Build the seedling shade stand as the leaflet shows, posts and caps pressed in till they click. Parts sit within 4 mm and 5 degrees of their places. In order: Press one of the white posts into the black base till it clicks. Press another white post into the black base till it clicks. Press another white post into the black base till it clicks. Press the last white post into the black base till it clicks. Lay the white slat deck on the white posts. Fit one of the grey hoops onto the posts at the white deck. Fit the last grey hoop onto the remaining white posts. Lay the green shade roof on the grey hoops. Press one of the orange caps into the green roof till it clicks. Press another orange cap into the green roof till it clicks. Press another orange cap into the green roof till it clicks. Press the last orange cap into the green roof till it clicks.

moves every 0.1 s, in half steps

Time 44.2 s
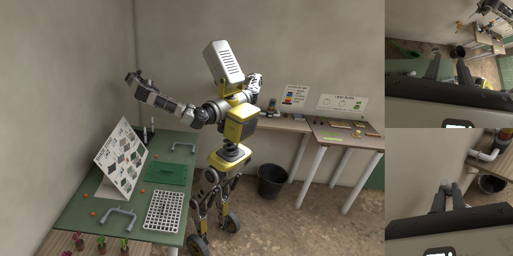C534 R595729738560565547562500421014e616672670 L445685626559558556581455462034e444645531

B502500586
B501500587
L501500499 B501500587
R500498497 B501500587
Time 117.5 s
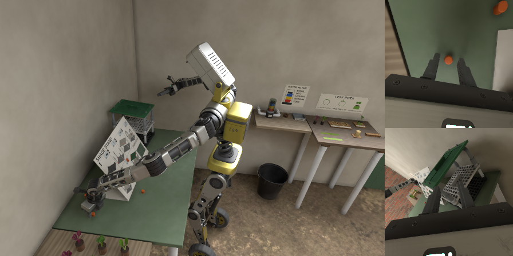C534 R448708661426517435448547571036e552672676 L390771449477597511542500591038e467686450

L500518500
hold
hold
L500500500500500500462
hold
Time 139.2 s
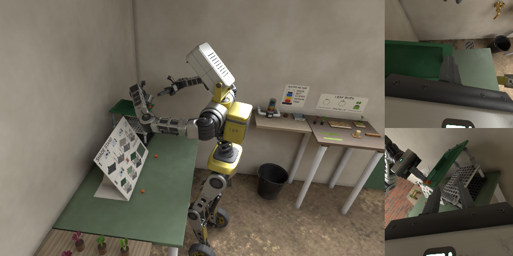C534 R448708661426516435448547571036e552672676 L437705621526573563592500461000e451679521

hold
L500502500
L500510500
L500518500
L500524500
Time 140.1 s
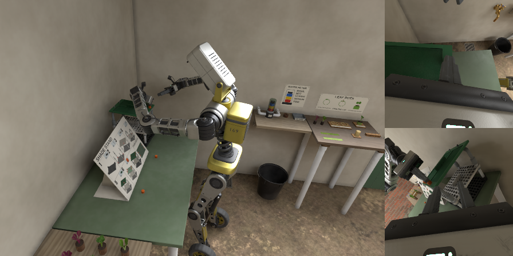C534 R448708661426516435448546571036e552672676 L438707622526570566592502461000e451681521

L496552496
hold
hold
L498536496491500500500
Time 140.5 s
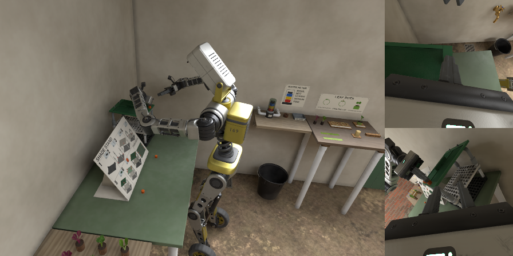C534 R448708661426516435448546571036e552672676 L438707622526570567592502461000e451682521

L499522498496500500500e498498496
L498510501498500501500
R498500496502500499500 L497496499498500501500
R503500474505500497500 L498478492501502502500
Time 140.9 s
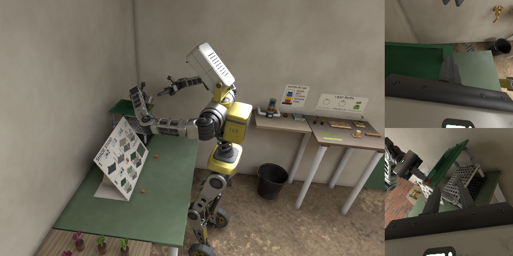C534 R448708660426518435448546572036e552672676 L437706622527569567592502461000e450681520

R504504446511500495500 L493460481506502504500
R509512417515498495500 L483458453512502501500
R512522400515496495500 L473468429513502498500
R513532393515496495500 L468482415511502495500
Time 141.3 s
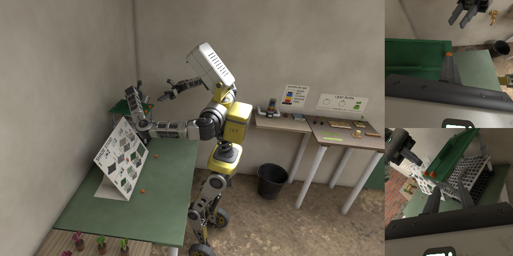C534 R450711642428527436449541575036e556670676 L433698610527564572592505460000e448681510

R514536394513498495500e494494501 L467490413510500493500
R514538394514498493500 L467492413508498494500
R512538395514496493500 L467492412508498494500
R510540396516496492500 L467494412506500495500e506508432
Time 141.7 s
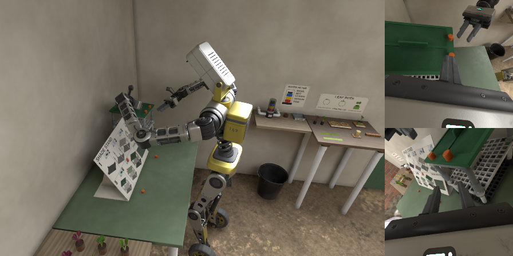C534 R452719619431537438449535578036e553669676 L426696591529558576592503462000e448685494

R507542398518498491500 L466494414506502499500e507502438
R504542397520500490500 L464490415508502503500e508500445
R502544398521500487500 L463490413507502505500
R499548400522500486500 L463488413508504507500
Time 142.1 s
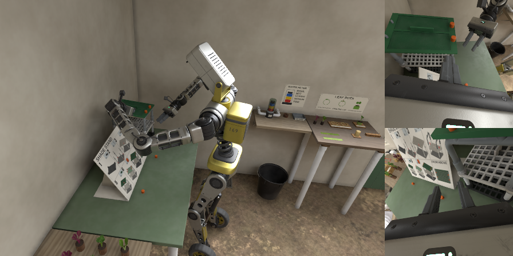C534 R453728597435551444451527583036e537665672 L418694573529555579592508461000e450685481

R496548403524502486500 L464488415510506511500
R494550404526502485500 L462486416510508515500
R490552404528502484500e375468395 L461482414511508517500
R484554407527504482500 L462480416513510521500
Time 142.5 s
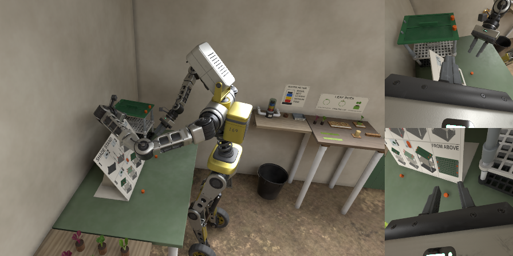C534 R451740576441568457454516588036e511657655 L410691555527551581588522457000e453685473

R483554408528504479500 L462480416514510522500
R481556409529504478500 L463478418514512524500e505482479
R479558414529504481500e437476326 L464478420517514525500
R485550431523500484500e463500364 L469480435516512523500
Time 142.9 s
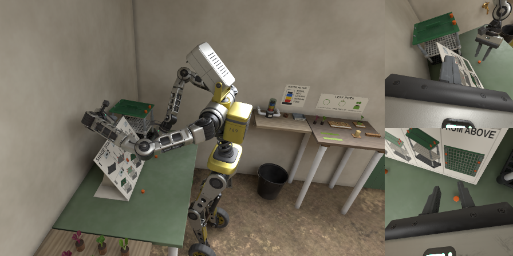C534 R447752558450583474458504591036e492651620 L402686537526546585578542453000e454682469

R494538452519498488500e482508411 L479488454513510516500
R501520475510500493500 L489492479509506509500
hold
R500500500500500500500
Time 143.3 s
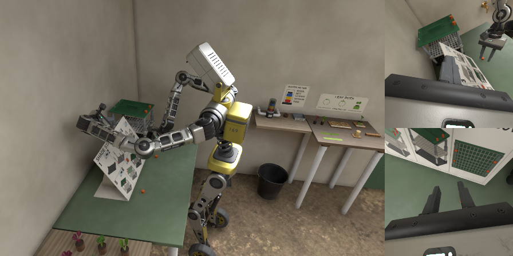C534 R447755553454586479458500591036e490652608 L400684533527543586573549453000e453680470

hold
B499500501
B493500510
B481500527
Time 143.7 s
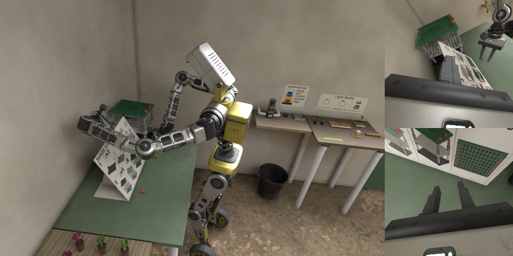C534 R448755551455586478456500590036e490652607 L402685530525543587574549454000e455680468

L504498496 B467499544
R505498496 L507496490 B457498556
R505498496 B454497562
B456497560
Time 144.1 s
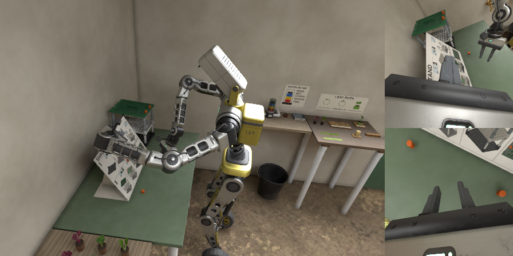C534 R466755527459586471442500581036e497652591 L425684498510543590581549467000e484680449

B463498551
B474499536
L497502503 B488500518
R495502503 L493502505 B504500511
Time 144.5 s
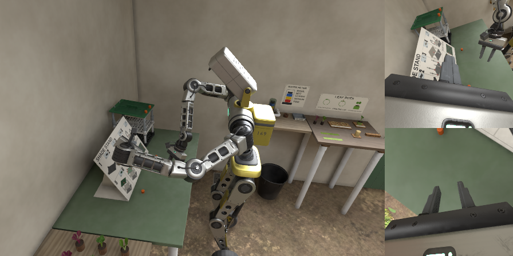C534 R478755516461586467435499576036e504652581 L439684484502543590584549475000e507680438

B520500522
B535501540
L499504494 B545502555
B548503561
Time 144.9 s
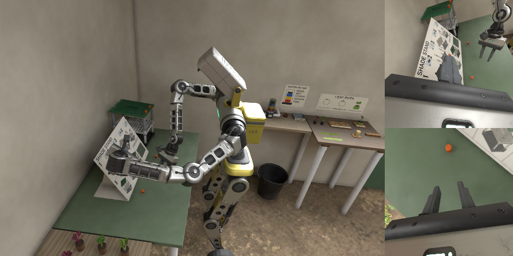C534 R465755504466586463426500567036e487652573 L431685467490543590586549486000e505680431

B546503559
B538502549
B526501533
L502498504 B511500514
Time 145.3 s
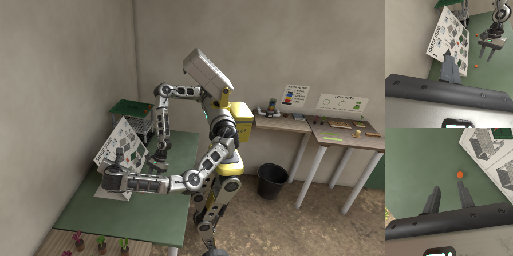C534 R455756490471587459418500557036e466652559 L426685448479543588587549497000e505680422

L502496506
hold
hold
hold
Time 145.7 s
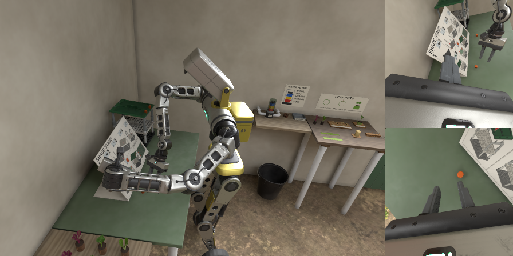C534 R456755491471586459418500557036e466652559 L427685449479543588587549497000e505680422

hold
R500500502
hold
hold
hold
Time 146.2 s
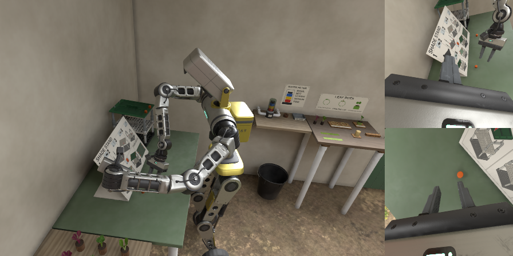C534 R456755491471586459418500557036e466652559 L427685449479543588587549497000e505680422

R503508492499506492500e496516500
R497516484499510484500e492528503
R469522486499506492500e487542509
R442524492500498504500e483550521
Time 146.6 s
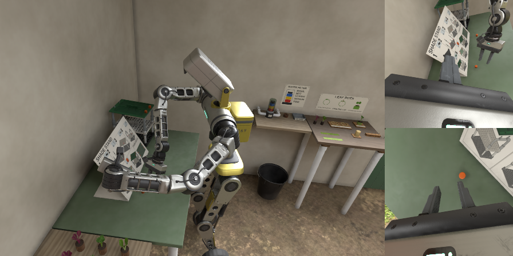C534 R454758488475588459420505560036e464657560 L427685449479543588587549497000e505681422

R442524500501494508500e485548521
R458520503501492508500e489538517
R478512503e493524514
R492504501500498504500
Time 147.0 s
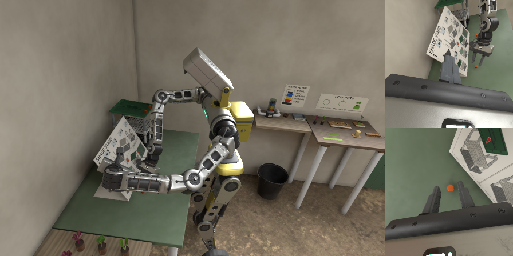C534 R444762489472587459418501557036e461666564 L427685449479543588587549497000e505680422

R500500500500500502500
hold
R500502500
R502520500e496526504
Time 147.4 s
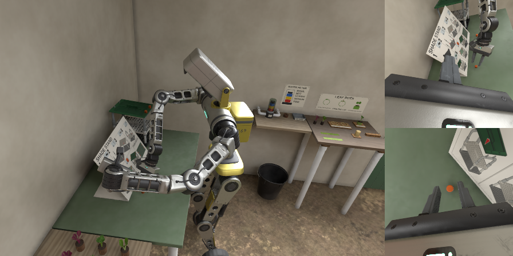C534 R444763489471587459418500557036e461666564 L427684449479543588587549497000e505681422

R502538498e497548510
R500542500e497558514
R500536500e499550514
R500520500e499532510
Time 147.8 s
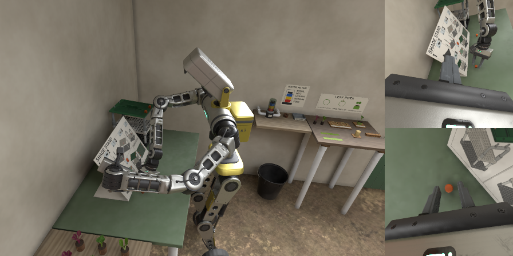C534 R445771489472587459418500557036e461677567 L427685449479543588587549497000e505681422

R498504500e500510504
hold
R500500500500500500464
hold
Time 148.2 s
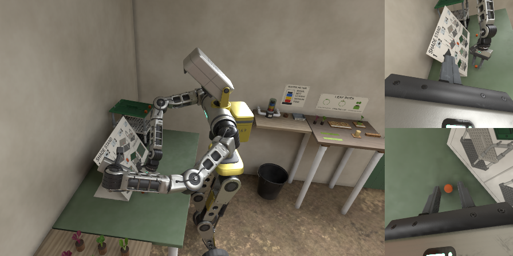C534 R444771488472587459418500557035e461678567 L427685449479543588587549497000e505680422

hold
hold
hold
hold
R498476506500508500500e493500520
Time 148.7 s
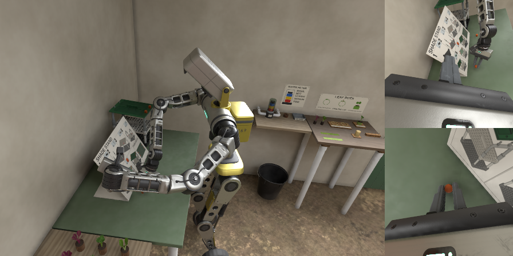C534 R444771488471587459418500557017e461678567 L427685449479543588587549497000e505680422

R493450516502516500500e488484529
R483430541504530502500
R478422565508542503500
R475422581510546503500
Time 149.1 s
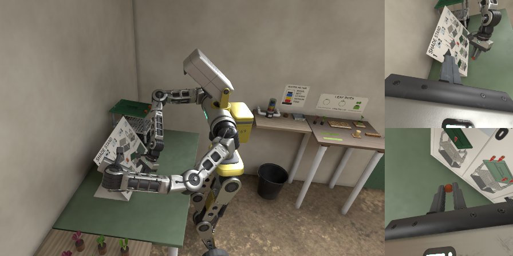C534 R441755499461587470434496575017e458671575 L427684449479543588587549497000e504681422

R476426587512542501500
R476432593512538501500
R476434595512534501500
R476436597512532501500
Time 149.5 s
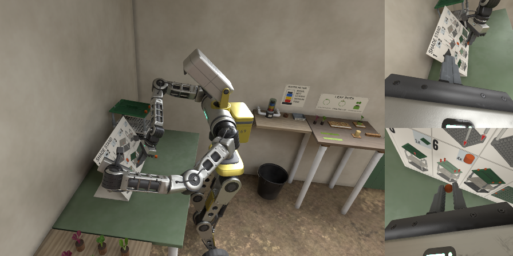C534 R436741518455588489457489589017e458658586 L427685449479543588587549497000e504681422

R476436597514532501500
R474438596512530503500e513446553
R473438598512528503500
R471440598512528503500
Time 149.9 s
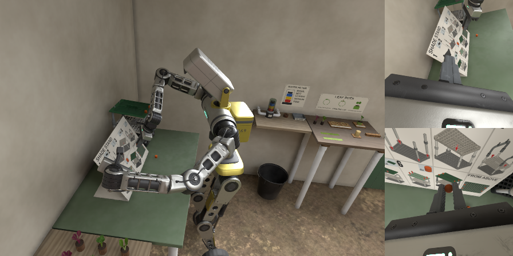C534 R430727539452588506477481595017e460647598 L427684449479543588587549497000e505680422

R471442598512528503500
R470444598510528505500
R468444598508528505500e527468554
R464446596508528505500
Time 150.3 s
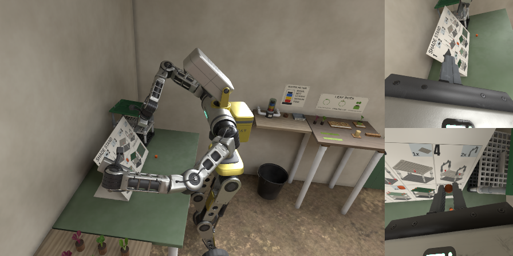C534 R423715560453585522498474597017e465640611 L427684449479543588587549497000e505680422

R462446596508526507500
R458450595506528506500
R454450595501528508500
R448454591499530508500
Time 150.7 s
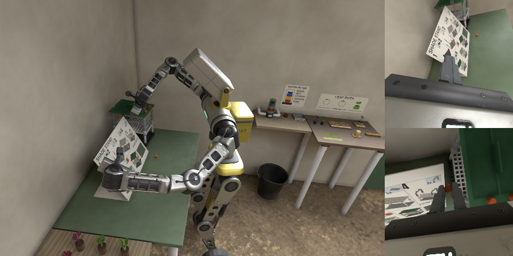C534 R414704581454582533519472594017e471637622 L427685449479543588587549497000e505680422

R444458589497530510500e514512535
R436466586493532510500e508518529
R428472583489534511500
R421484575483538511500
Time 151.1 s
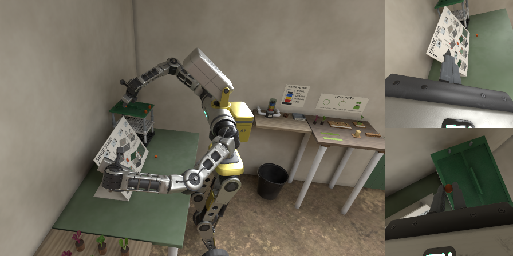C534 R400697599458582539544480588017e473640628 L427684449479543588587549497000e505680422

R415496569479542511500
R414516562477546511500
R418532557477550511500
R441540544484544507500
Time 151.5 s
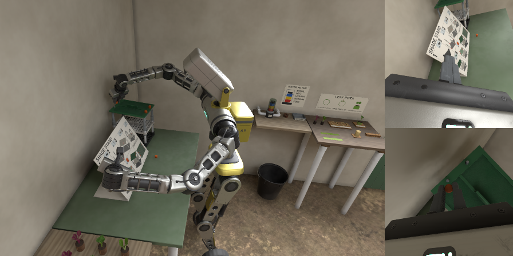C534 R382701612467586539572497569017e467647623 L427685449479543588587549497000e505680422

R464538530490534505500
R485522515496518504500
R496508504
R500500498500500500500
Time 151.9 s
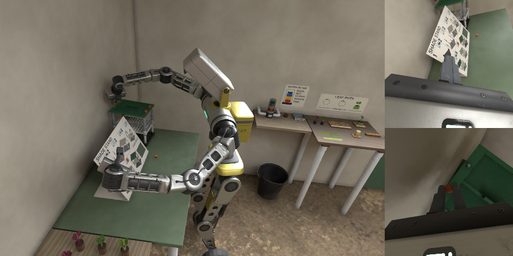C534 R379705615470586540580500560017e464652618 L427684449479543588587549497000e505680422

hold
hold
E498499
R500500500 E481494
E452483
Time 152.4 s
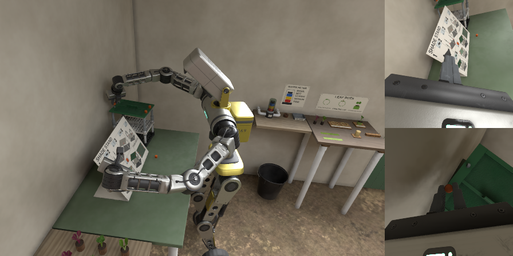C534 R379705615470587540580500560017e464652618 L427685449479543588587549497000e505680422

E418472
E394464
E388462
E403466
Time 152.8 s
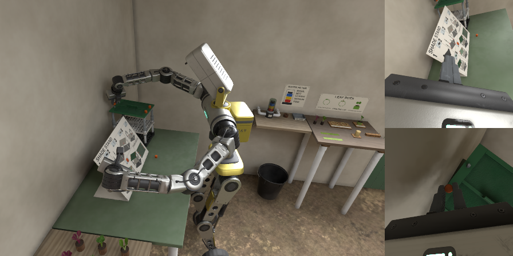C534 R379705615470587540580500560017e464652618 L427685449479543588587549497000e505680422

E435477
hold
hold
hold
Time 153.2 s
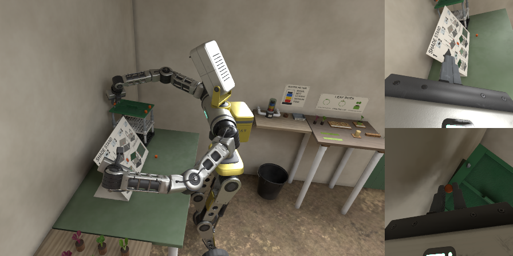C534 R379705615470587540580500560017e464652618 L427685449479543588587549497000e505680422

hold
hold
hold
R499504498
R501508497
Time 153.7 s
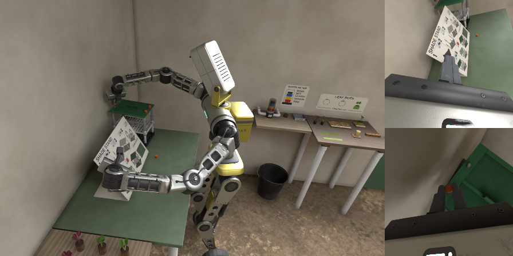C534 R379706615470587540580500560017e464652618 L427685449479543588587549497000e505680422

R501512497
R500512500
R500512500
R500512500
